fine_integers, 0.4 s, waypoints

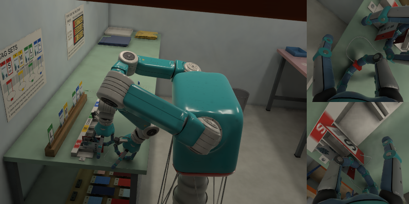R 432 43 30, 13 -5 -99, -99 0 -13, 0, tips 0 -6 111, 75 0 122, 0 6 111, -75 0 122. L 348 85 14, 53 -10 -84, 83 -16 54, 2, tips 0 7 111, 76 0 122, 0 -8 111, -75 0 122. Base. Camera 224 1045 788, 0 -89 -46, -100 -4 8
43213,4262,2957,-21749,21739,-1967,0,0,-607,11112,7513,0,12226,0,594,11055,-7467,0,12154,34805,8479,1426,20456,16981,5012,195,0,719,11056,7579,0,12165,0,-816,11105,-7481,0,12155,0,0,0

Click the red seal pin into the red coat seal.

42268,3731,2847,-21781,21755,-1933,19,0,9,10662,7504,0,12233,0,-226,10511,-7476,0,12146,34771,8503,829,20447,16962,5053,217,0,820,11022,7544,0,12180,0,-903,11125,-7489,0,12148,-8,0,0
